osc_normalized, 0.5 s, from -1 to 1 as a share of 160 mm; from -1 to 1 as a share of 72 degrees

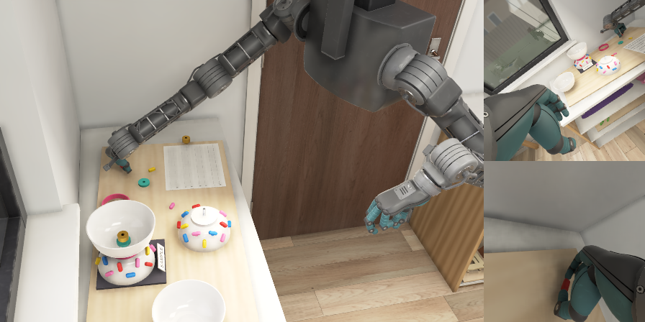R 580 -430 21, -32 -5 -95, 12 -99 1, 11, tips 17 28 106, 18 65 107, 6 44 68, -10 42 60. L 310 425 313, 0 0 -100, -91 42 0, 40, tips 15 -19 125, 23 -74 125, 6 -74 125, -10 -40 66. Base. Camera 1119 884 1183, -49 -60 -63, -80 60 4

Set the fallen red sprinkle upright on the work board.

[0.015, -0.002, 0.132, 0.019, -0.170, -0.006, 0.81, 0.000, 0.000, 0.000, 0.000, 0.000, 0.000, 0.000, 0.000, 0.000, 0.000, 0.000, 0.000, 0.000, 0.000, 0.000, 0.000, 0.000, 0.000, 0.17, 0.000, 0.000, 0.000, 0.000, 0.000, 0.000, 0.000, 0.000, 0.000, 0.000, 0.000, 0.000, 0.000, 0.000, 0.000]
